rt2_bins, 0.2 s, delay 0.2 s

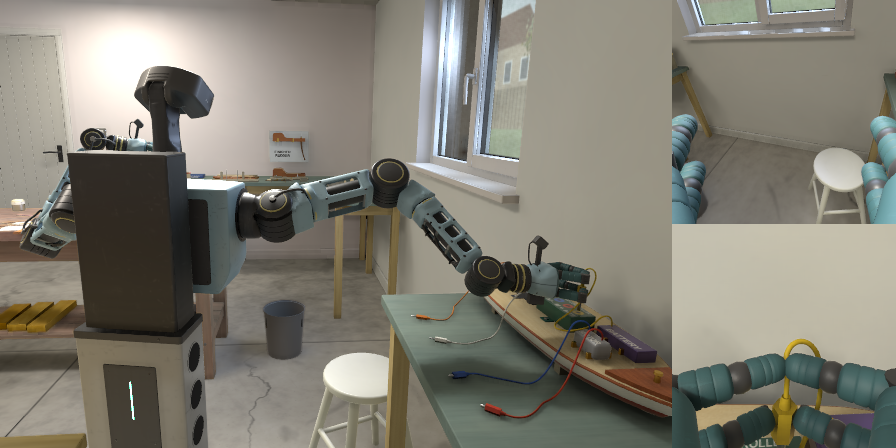R 29 -908 167, 8 -100 -3, -99 -9 6, 0, tips 19 -6 110, 19 8 110, -19 13 109, -19 -13 109. L 453 176 371, 50 -83 -23, -86 -49 -10, 112, tips 19 66 131, 19 -66 131, -19 -66 131, -19 66 131. Camera -893 -456 476, 97 9 -22, 9 -100 2

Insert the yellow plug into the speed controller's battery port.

0 128 128 124 128 128 128 255 128 128 128 128 128 128 128 128 128 128 128 128 128 128 128 128 128 128 0 128 128 128 128 128 128 128 128 128 128 128 128
